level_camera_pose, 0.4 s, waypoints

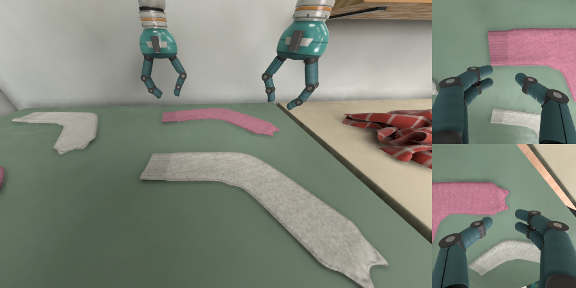R 164 117 354, -5 100 4, 76 6 -65, 35, tips 0 -27 145, 12 25 146, -12 25 146. L -146 123 443, 0 100 0, 99 0 16, 35, tips 0 27 145, 12 -25 146, -12 -25 146. Base. Head 9 36. Camera 359, 0 58 81, 100 0 0
R541529339495600504576506435035t500500500i500500500m500500500 L464531361500600500599500516035t500500500i500500500m500500500 B500500500 E500500

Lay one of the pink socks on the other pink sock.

R539548344496600504571506430038t500499500i500502500m500502500 L457550366500600500597500523038t500501500i500498500m500498500
